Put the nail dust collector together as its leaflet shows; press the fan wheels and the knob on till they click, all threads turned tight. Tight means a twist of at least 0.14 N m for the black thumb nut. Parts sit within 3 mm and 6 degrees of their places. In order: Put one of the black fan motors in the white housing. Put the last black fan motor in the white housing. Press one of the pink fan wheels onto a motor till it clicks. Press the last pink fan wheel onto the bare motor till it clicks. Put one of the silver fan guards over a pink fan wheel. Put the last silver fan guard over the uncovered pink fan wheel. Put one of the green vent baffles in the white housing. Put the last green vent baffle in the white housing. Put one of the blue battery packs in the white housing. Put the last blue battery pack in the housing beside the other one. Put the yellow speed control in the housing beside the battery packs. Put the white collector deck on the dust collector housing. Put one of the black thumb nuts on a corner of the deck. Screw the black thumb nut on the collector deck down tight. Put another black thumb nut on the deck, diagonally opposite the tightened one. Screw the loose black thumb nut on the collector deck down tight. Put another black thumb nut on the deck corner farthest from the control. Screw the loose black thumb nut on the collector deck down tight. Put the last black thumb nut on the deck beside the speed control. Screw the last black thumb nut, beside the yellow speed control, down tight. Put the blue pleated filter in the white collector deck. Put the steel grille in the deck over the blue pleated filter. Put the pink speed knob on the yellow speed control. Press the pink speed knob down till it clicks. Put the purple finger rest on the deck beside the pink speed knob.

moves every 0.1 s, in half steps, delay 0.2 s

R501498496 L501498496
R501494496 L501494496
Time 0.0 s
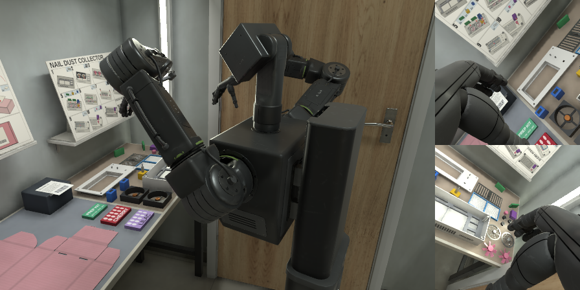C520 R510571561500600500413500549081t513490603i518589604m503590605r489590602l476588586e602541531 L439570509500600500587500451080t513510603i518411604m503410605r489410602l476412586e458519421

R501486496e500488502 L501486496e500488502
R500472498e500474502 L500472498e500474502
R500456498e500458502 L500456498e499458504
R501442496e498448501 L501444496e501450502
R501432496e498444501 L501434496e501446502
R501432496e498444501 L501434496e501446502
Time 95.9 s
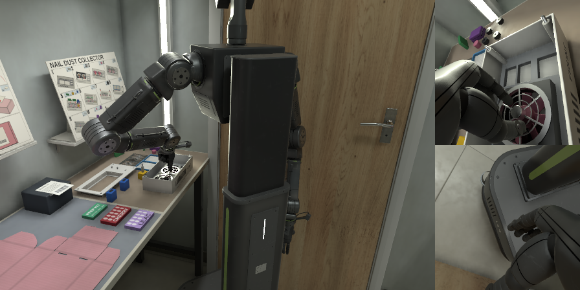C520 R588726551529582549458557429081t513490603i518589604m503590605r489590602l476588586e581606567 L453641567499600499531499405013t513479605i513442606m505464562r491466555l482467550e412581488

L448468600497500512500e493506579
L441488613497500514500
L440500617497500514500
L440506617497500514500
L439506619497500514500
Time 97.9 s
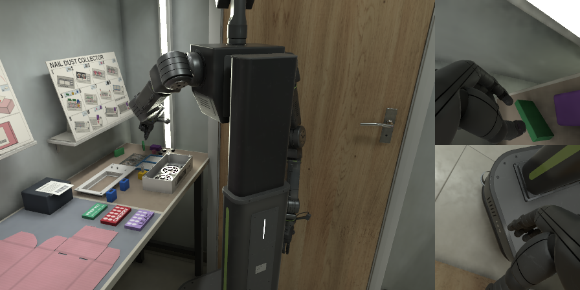C520 R588726551529582549458557429081t513490603i518589604m503590605r489590602l476588586e581606567 L410638647468594488531499405013t513479605i513443606m505464562r491466555l482467550e432575557

hold
hold
L500498498
L501498496
hold
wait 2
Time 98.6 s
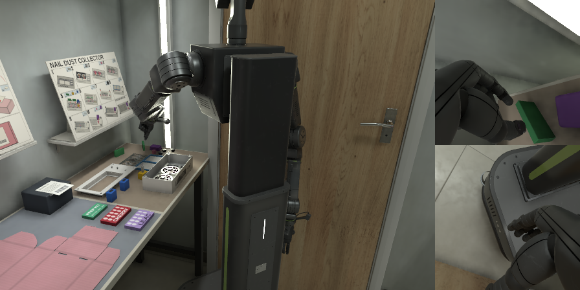C520 R588726551529582549458557429081t513490603i518589604m503590605r489590602l476588586e581606567 L410638646468594489531500405013t513479605i513443606m505464562r491466555l482467550e432575557

Lt500501500i500499500
Lt500507500i500493500
Lt500513500i500488500
Lt500517500i500484500
Lt500517499i500483499
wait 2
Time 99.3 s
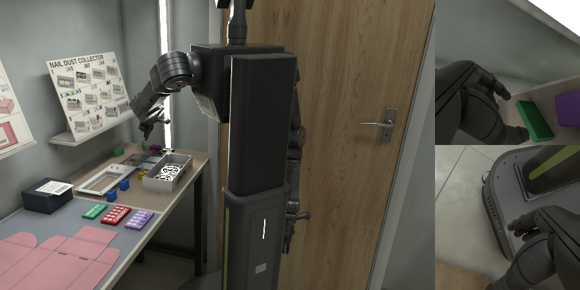C520 R588726551529582549458557429081t513490603i518589604m503590605r489590602l476588586e581606567 L410638646468594489531500405034t513493605i513428606m505464563r491466555l482467550e432575557

Lt500503500i500498500
hold
hold
L499500498
L495512495
L491524494
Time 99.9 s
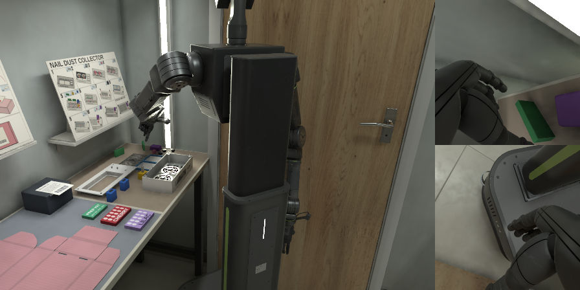C520 R588726551529582549458557429081t513490603i518589604m503590605r489590602l476588586e581606567 L410638646468594489531500405048t513502604i513419605m505464563r491466555l482467550e432575557

L487534493502500500500
L485536492
L489530493
L491524494
L495514497
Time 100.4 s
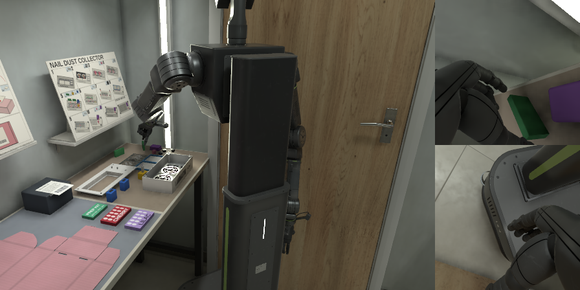C520 R588726551529582549458557429081t513490603i518589604m503590605r489590602l476588586e581606567 L407645646468594489531500405048t513502604i513419605m505464563r491466555l482467550e435576558

hold
hold
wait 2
Lt500495500i500506500
hold
Lt500495500i500505500
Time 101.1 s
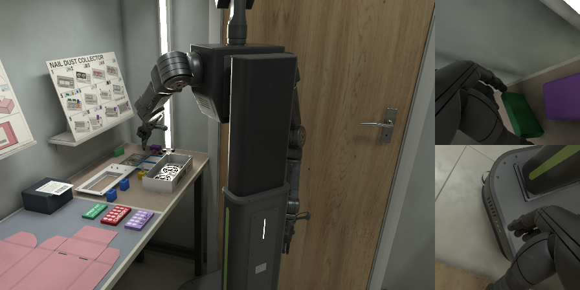C520 R588726551529582549458557429081t513490603i518589604m503590605r489590602l476588586e581606567 L406647645467594490531500405048t513502604i513420605m505464563r491466555l482467550e436576559

Lt500496500i500505500
Lt500496500i500506500
Lt500499500i500501500
Lt500491500i500509500m500500499r500500499l501500499
Lt501480499i502519499m500500497r500500497l501500498
Lt501473497i502527496
Lm500500497l501500498
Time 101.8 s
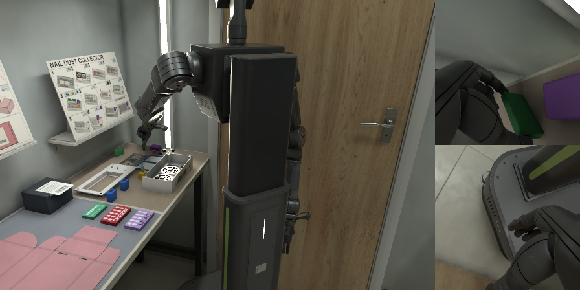C520 R588726551529582549458557429081t513490603i518589604m503590605r489590602l476588586e581606567 L406647645467594490531500405038t513496604i512427605m505464562r491466555l482467550e436576559

Lt502472496i502527495m500500497r500500498l501500498
Lr500500498
Lm500500497r500500498l500500498
hold
Lt501473496m500500497r500500498l500500498
hold
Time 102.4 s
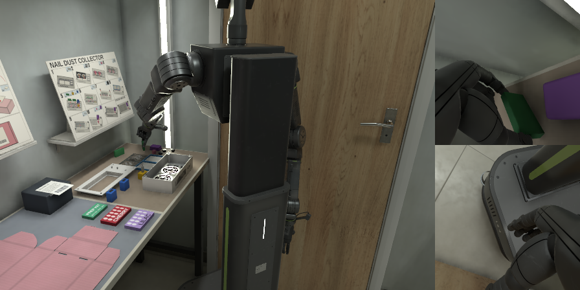C520 R588726551529582549458557429081t513490603i518589604m503590605r489590602l476588586e581606567 L406647645467594490531500405036t513495605i512428605m505464556r492466550l482467545e436576559

L501496496
L510482492500502500500m500499499r500499498l500499499
L521464483500504502500e457506465
L537454460499510504500e434514436
L551452430497516505500
L561458404496520507500
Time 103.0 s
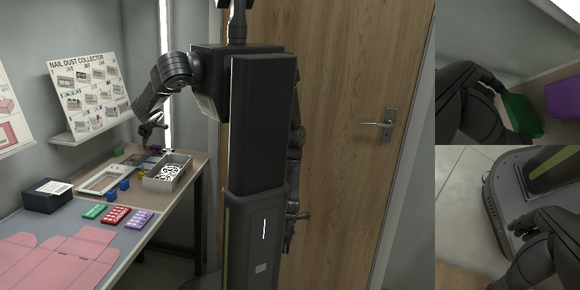C520 R588726551529582549458557429081t513490603i518589604m503590605r489590602l476588586e581606567 L409642643466594490529501404036t513495605i512428605m505463554r492465548l482466544e430577554

L565466388494522507500
L567472383494522507500
L568476379494522507500e451506407
L568478379494522509500e458500413
L566480378494522509500e463496418
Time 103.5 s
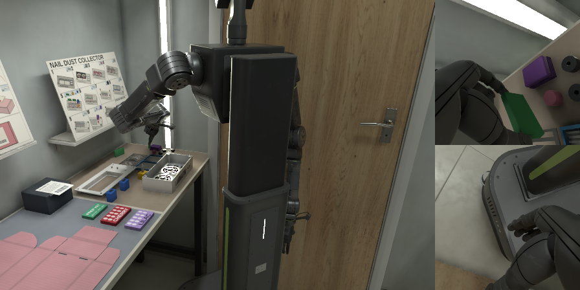C520 R588726551529582549458557429081t513490603i518589604m503590605r489590602l476588586e581606567 L422635622459591494514500401036t513495605i512428605m505463554r492465548l482466544e417581532

L566480378494522509500e470494422
L566480378494522507500e475494426
L568480379494522507500e479494429
L567480381494520507500e484494434
L560482391496518507500
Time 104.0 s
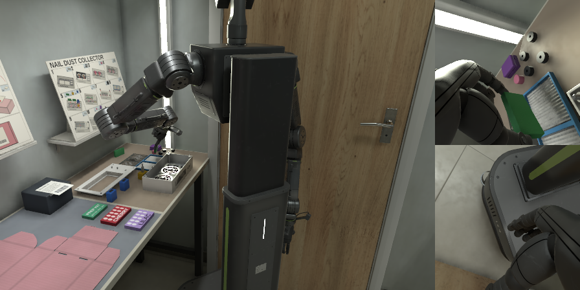C520 R588726551529582549458557429081t513490603i518589604m503590605r489590602l476588586e581606567 L436631598453588498498497400036t513495605i512428605m505463554r492465548l482466544e410580516

L555484404496518507500e514522427
L547490413496516507500e551554397
L535508410494516507500e552548385
L523528407496516507500
L502550426496516507500
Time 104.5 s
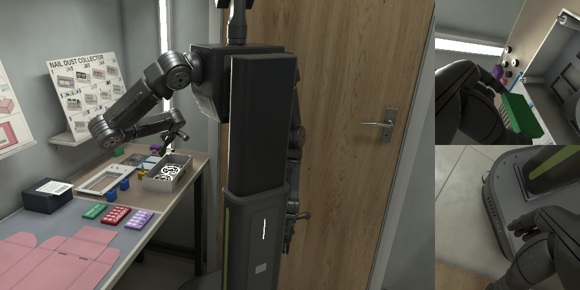C520 R588726551529582549458557429081t513490603i518589604m503590605r489590602l476588586e581606567 L446628578449586502485494401036t513495605i512428605m505463554r492465548l482466544e414585498

L485562455498514508500
L474560481
L477548494498504501500
L484530500
hold
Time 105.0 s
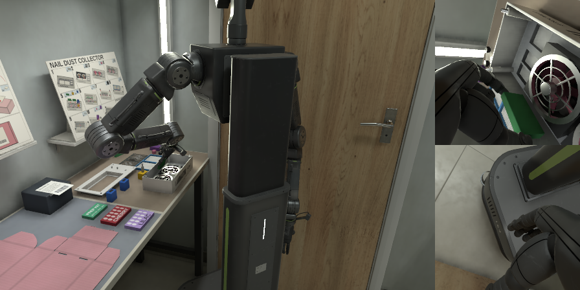C520 R588726551529582549458557429081t513490603i518589604m503590605r489590602l476588586e581606567 L444639569446584505477492403036t513495605i512428605m505463554r492465548l482466544e415583488

L498504500
hold
hold
hold
hold
L502500500
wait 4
L500504500502500500500
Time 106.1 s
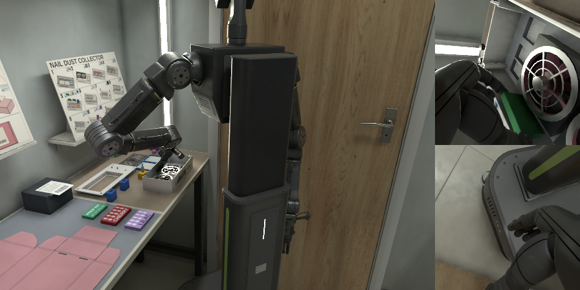C520 R588726551529582549458557429081t513490603i518589604m503590605r489590602l476588586e581606567 L443641569446584505477491403036t513495605i512428605m505463554r492465548l482466544e415583488

L500508500
L502512500
L502512499502500500500
L502510499
L502508500
L504504501
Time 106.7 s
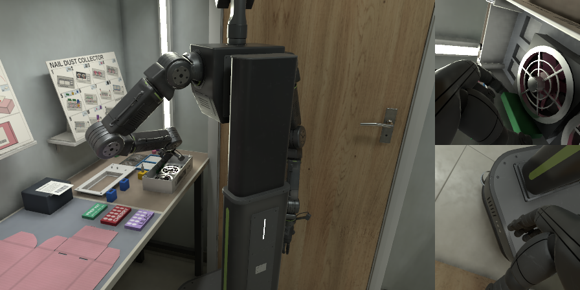C520 R588726551529582549458557429081t513490603i518589604m503590605r489590602l476588586e581606567 L443643569446584506477492403036t513495605i512428605m505463554r492465548l482466544e416584487

L506502501
L503502503500500498500
L500502502501500488500
L492504500503500478500
L488504499503500472500
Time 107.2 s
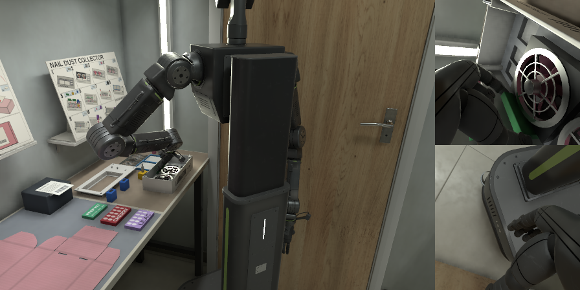C520 R588726551529582549458557429081t513490603i518589604m503590605r489590602l476588586e581606567 L444644570447585506477493403037t513495605i512428605m505463554r492465548l482466544e416584488

L486506499503500470500
L486506499503500472500
L490506498503500478500
L494504499501500486500
hold
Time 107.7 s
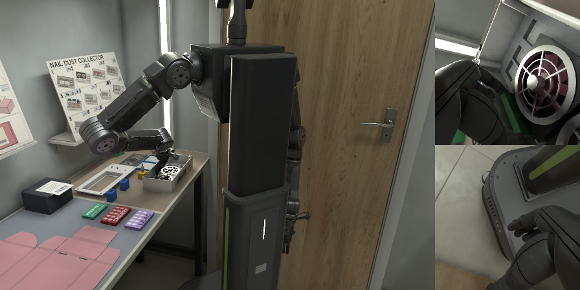C520 R588726551529582549458557429081t513490603i518589604m503590605r489590602l476588586e581606567 L442645569465593508477500403037t512495605i512429605m505463554r492465548l482466544e412579485

hold
L500500498
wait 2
Lt500480498i502519498m500500499r500499499l500499499
Lt500494500i500506500m500500499r500499500l500499500
Lt500501500i500499500m500500501r500501500l500500501
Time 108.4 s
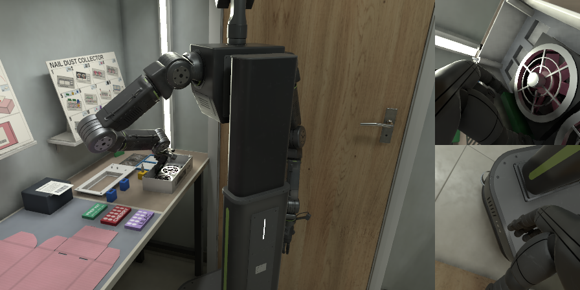C520 R588726551529582549458557429081t513490603i518589604m503590605r489590602l476588586e581606567 L442646569467594508477501403037t512495605i513428605m505463553r492465547l482465543e411578484

Lt500501500i500499500m500500501r500501500l500501501
Lt500502500i500499500
Lt500502500i500498500
Lt500505500i500494500m500500502r500500501l501500501
Lt500503500i500495500m500501505
Lt501501500m500501506r500501505l501501504
L500498500m500500505r500501504l500501504
Lm500500504
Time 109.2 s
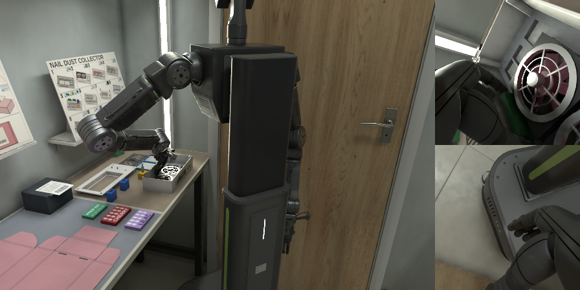C520 R588726551529582549458557429081t513490603i518589604m503590605r489590602l476588586e581606567 L442646569467594508477501403046t512501604i512421605m505463557r492466549l482466545e411578484

Lr500500502l500500502
Lr500500502
Ll500500501
Lr500500502l500500501
hold
Lt500501500
L504488499i501499500
L511468497
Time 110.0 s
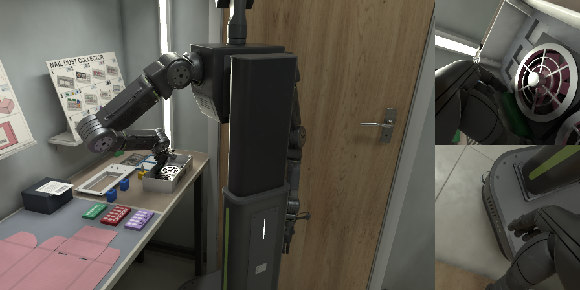C520 R588726551529582549458557429081t513490603i518589604m503590605r489590602l476588586e581606567 L441646569467594508477501403046t513500604i512421605m505464562r492467555l482467550e411578484

L512440503503502505500t500501500i500499500
L509416513505506512500
L486420532508510518500
L453444554509512523500e478482530
L426476572510512525500e481488536
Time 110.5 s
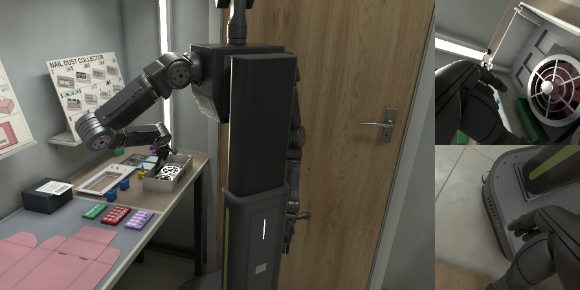C520 R588726551529582549458557429081t513490603i518589604m503590605r489590602l476588586e581606567 L443636570464593511475501403048t513502604i513420605m505464562r492467555l482467550e409575485

L409502582510512527500
L405516583510514527500
L403524583512514528500
L401526580512514528500
L401526582512512526500
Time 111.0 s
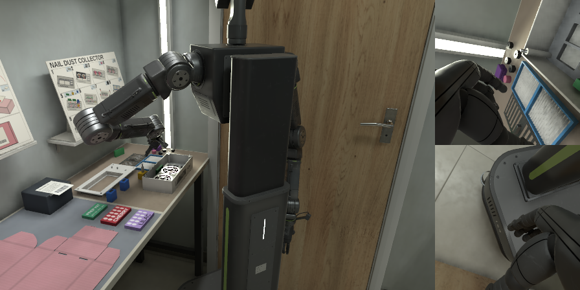C520 R588726551529582549458557429081t513490603i518589604m503590605r489590602l476588586e581606567 L426633586449584520466502406048t513502604i512420605m505464562r492467555l482467550e407574493

L401526582512512528500
L401526582512512528500
L404526579510514527500
L406526578510514525500
L416522570511512523500
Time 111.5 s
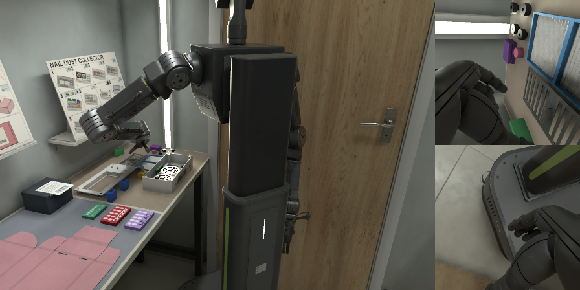C520 R588726551529582549458557429081t513490603i518589604m503590605r489590602l476588586e581606567 L405638604437571531457502410048t513502604i512420605m505464562r492467555l482467550e408578503

L430518557510510519500
L453514538505506514500
L474506520
hold
hold
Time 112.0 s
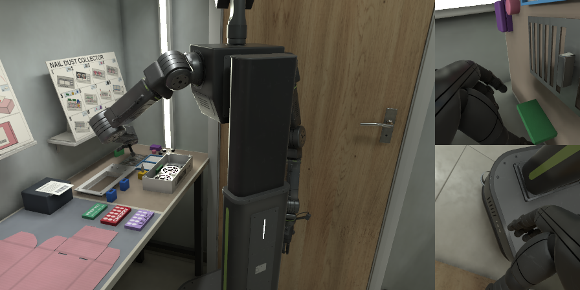C520 R587726551529582549458557429081t513490603i518589604m503590605r489590602l476588586e581606567 L389642617430560540451500413048t513502604i512420605m505464562r492467555l482467550e411581513

hold
L500502500
L491508504
L481516510502502500500
L476520513
L476522515
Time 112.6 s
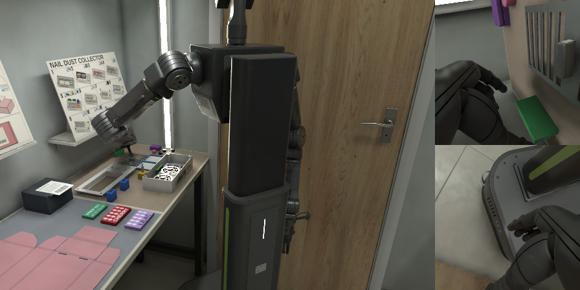C520 R588726551529582549458557429081t513490603i518589604m503590605r489590602l476588586e581606567 L388643618430559540451500413048t513502604i512420605m505464562r492467555l482467550e412582515

L478518513
L481514510
hold
L496504501
hold
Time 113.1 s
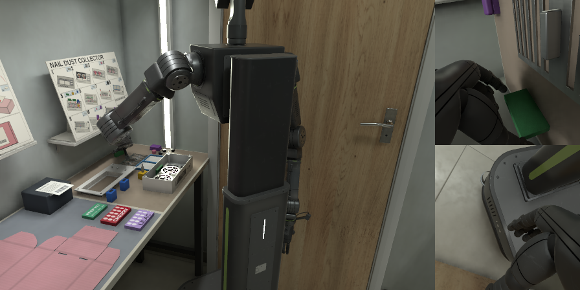C520 R587726551529582549458557429081t513490603i518589604m503590605r489590602l476588586e581606567 L383647621430559541450501414048t513502604i512420605m505464562r492467555l482467550e414584520

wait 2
Lt500497500i500503500
Lt500495500i500505500
Lt500495500i500505500
Lt500495500i500505500
Lt500495500i500505500
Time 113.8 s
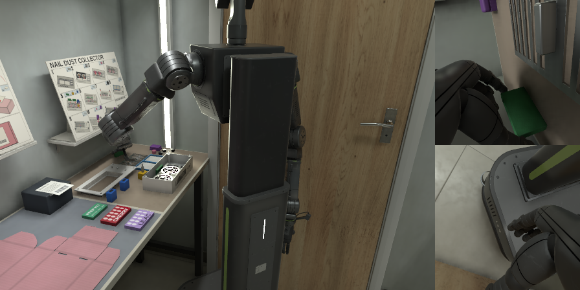C520 R588726551529582549458557429081t513490603i518589604m503590605r489590602l476588586e581606567 L382647621430559541450500414042t513499604i512423605m505464562r492467555l482467550e415584520

Li500505500
Lt500495500i500505500
Lt500485500i501515500m500500498r500499498l501500498
Lt501475497i502525497m500500497r500500497
Lt501473497i502526496
Lt502473496i503527496m500500497r500500498l501500498
Lm500500497r500500498
Lt502473496r500500498l500500498
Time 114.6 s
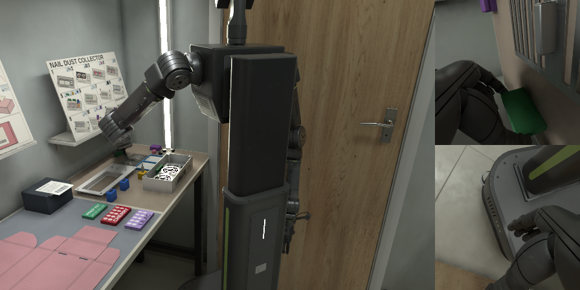C520 R588726551529582549458557429081t513490603i518589604m503590605r489590602l476588586e581606567 L382647621430559541450500414036t512495605i512428605m505464559r492467553l483467548e415584520

Lm500500497r500500498l500500498
hold
Lm500500498r500500498l500500498
hold
L510492494m500499498r500499498l500499499
L525480484500498502500
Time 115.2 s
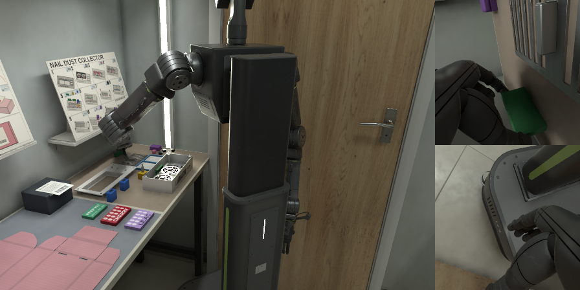C520 R588726551529582549458557429081t513490603i518589604m503590605r489590602l476588586e581606567 L382647621430559541450501414036t513494605i513428606m505464555r492467549l482467544e415584520

L544466466499496504500
L565454446500494506500e479488429
L578452427500490508500t503474496i501527495r499499499l500499499
L584454410502488509500
L585460400502488509500
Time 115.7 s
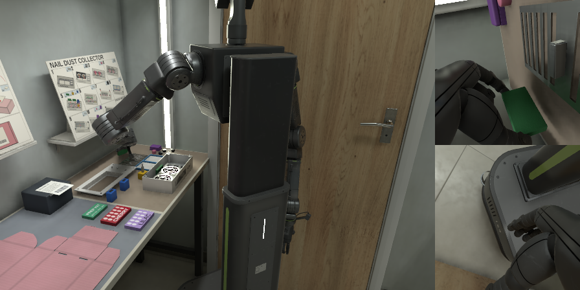C520 R588726551529582549458557429081t513490603i518589604m503590605r489590602l476588586e581606567 L392641613427557538453499412036t513494605i514428606m505463553r492466548l482466544e412582509

L585466393501488511500
L584470389501486511500
L582472387501486511500e512494420
L580472386501486511500e512492427
L580472386501486513500e515492432
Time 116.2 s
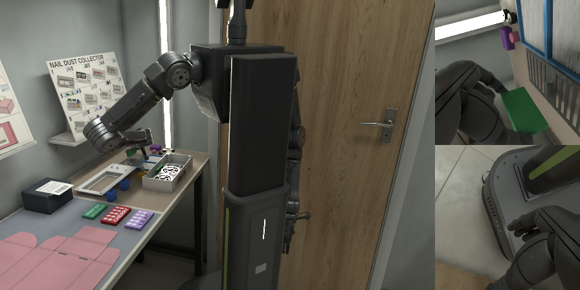C520 R587726551529582549458557429081t513490603i518589604m503590605r489590602l476588586e581606567 L409634591421552532461497408036t514494605i512428605m505463553r491465547l482465543e413582490

L580474386501486513500e520494435
L580474386501486511500t500473496r500499500
L580476388501486511500
L579478390501486511500e548508432
L573486399501486511500e567516424
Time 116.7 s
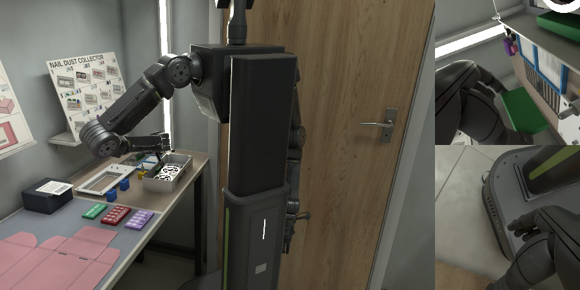C520 R588726551529582549458557429081t513490603i518589604m503590605r489590602l476588586e581606567 L425628568415546525469495405036t514494605i512428605m505463553r491464547l482465543e417580476

L564496409500488510500e580518421
L549508428500490508500e579514431
L535522451500492506500e571514448
L519526472e554512466
L510518486
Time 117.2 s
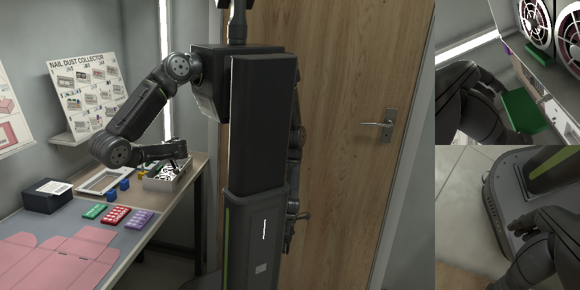C520 R588726551529582549458557429081t513490603i518589604m503590605r489590602l476588586e581606567 L438628550411541519477494403036t514494605i512428605m505463553r491464547l482465543e430582462

hold
hold
L500502500498500501500t499473496
hold
hold
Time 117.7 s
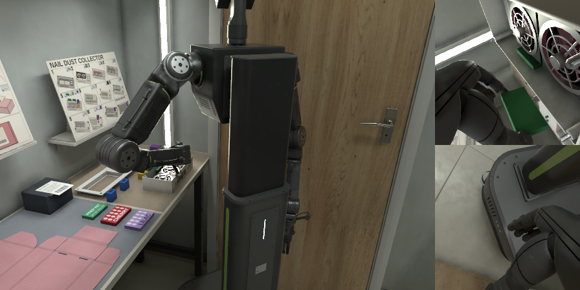C520 R588726551529582549458557429081t513490603i518589604m503590605r489590602l476588586e581606567 L439630548410540518478494403036t514494605i512428605m505463553r491464547l482465543e434583460

L500500500500500500500
L500502500
L500514500
L500530500
L500544500
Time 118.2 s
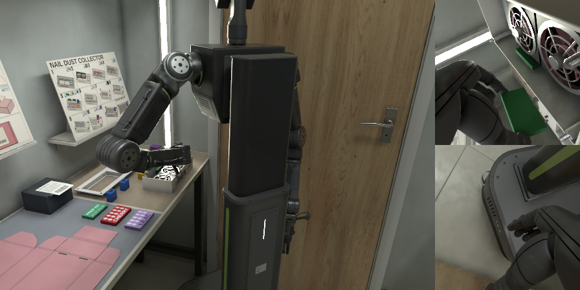C520 R588726551529582549458557429081t513490603i518589604m503590605r489590602l476588586e582606567 L439631548410540517478493403036t512494605i512428605m505463553r491464547l482465543e435584460

L502550500
L502546500498500500500t503473496
L500538500
L500524500
hold
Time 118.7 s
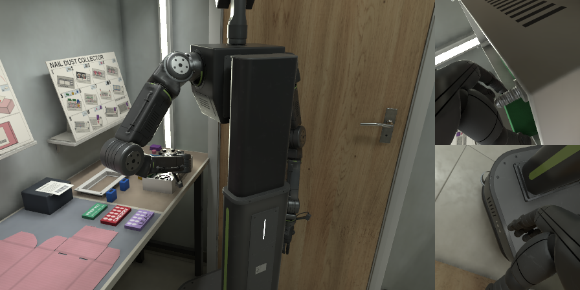C520 R588726551529582549458557429081t513490603i518589604m503590605r489590602l476588586e582606567 L439640548410539517478493403036t512494605i512428605m505463553r491464547l482465543e437587461

hold
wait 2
L500502500
L500506500
L500512500
L500514500
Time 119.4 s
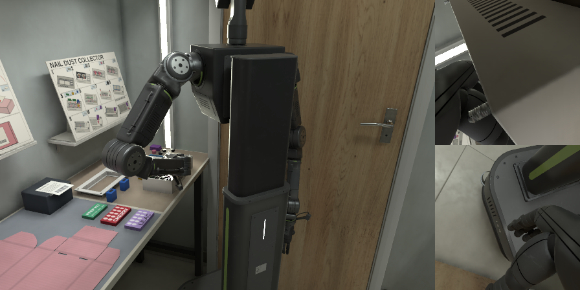C520 R588726551529582549458557429081t513490603i518589604m503590605r489590602l476588586e582606567 L439642548410540517478492403036t513494605i512428605m505463553r491464547l482465543e438587462

L500512500
L502510500
L503506503
L505504503500500498500
L505502503
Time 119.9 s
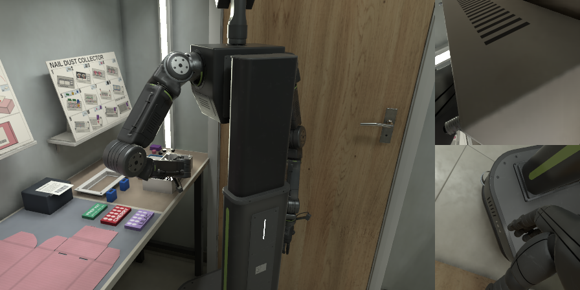C520 R588726551529582549458557429081t513490603i518589604m503590605r489590602l476588586e582606567 L439644548410540517478492403036t513494605i512428605m505463553r491464547l482465543e439588462

L501502502502500492500
L498502501502500484500
L492502500502500476500
L488504499503500470500
L488504499503500470500
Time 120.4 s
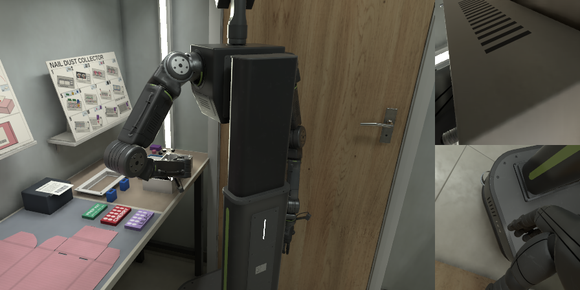C520 R588726551529582549458557429081t513490603i518589604m503590605r489590602l476588586e582606567 L439645549412545517478494403036t513494605i512428605m505463553r491464547l482465543e437587462

L490506498502500474500
L492504498502500482500
hold
hold
hold
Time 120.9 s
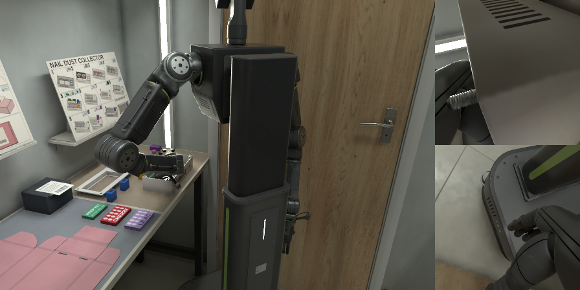C520 R588726551529582549458557429081t513490603i518589604m503590605r489590602l476588586e581606567 L437646549422559518477500403036t513494605i512428605m505463553r491464547l482465543e433583461

Lt501476497i502524497
L501500502t501489500i501511500
Lt500501500i500499500
L503498503
L508488500t500501500i500498500
L515472500t500501500i500498500
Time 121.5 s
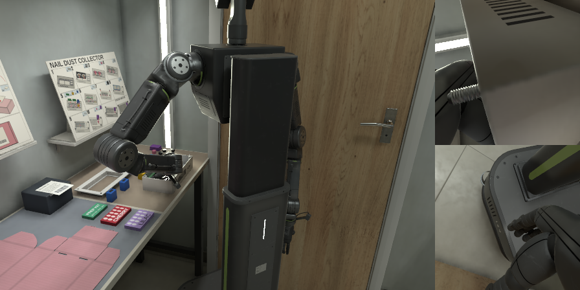C520 R588726551529582549458557429081t513490603i518589604m503590605r489590602l476588586e582606567 L437646549422560519477501403039t512496605i512426605m505463553r491464547l482465543e433583461

L519444497t500503500i500497500
L517422496t500503500i500497500e480476491
L513414497m500501503r500500501l500500502
L507420498m500500505r500502505l500501503
L504446499t501500500m500500505r500501504l500502505
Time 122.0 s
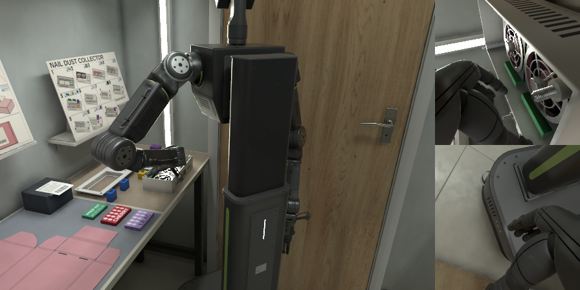C520 R588726551529582549458557429081t513490603i518589604m503590605r489590602l476588586e581606567 L441635548422560519477501403045t512500605i512422605m505463553r491464547l482465543e430580460

Lm500500505
L500490500m500500505r500500502l500500502
Ll501500501
Lm500500502r500500502l501500501
Lr500500502l501500502
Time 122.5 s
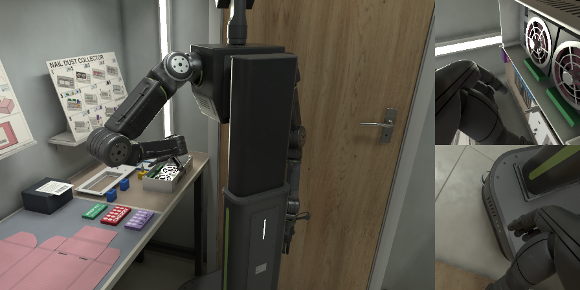C520 R588726551529582549458557429081t513490603i518589604m503590605r489590602l476588586e581606567 L441628548422560519477501403045t513500605i512422605m505463562r492466552l482467548e429578459

hold
L498500500499502498500t500498500i501502500r500501502l500500501
L482506491498504491500t500492500i501504500
L460512480497506481500t500496500i500504500
L436520467497508470500t500496500i500505500
L420526457495510462500t500497500i500505500
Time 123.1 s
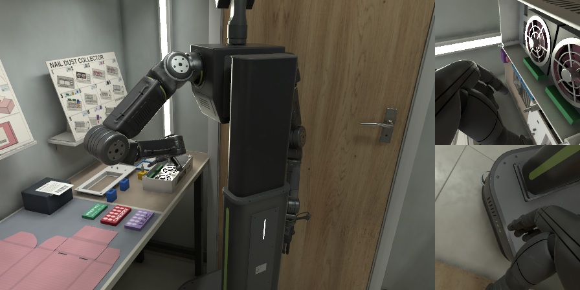C520 R588726551529582549458557429081t513490603i518589604m503590605r489590602l476588586e581606567 L439629547425563519476501403038t513495605i513426605m505463562r492467555l482467550e425574459

L411528453495510455500i500504500
L409528452493510455500t500497500
L416526458494510457500t500497500i500504500
L428522465494508466500t501489499i501512499m500500498r500499498l500500499
L454514476496506476500t500498500i500502500m500500501r500499500l501500500
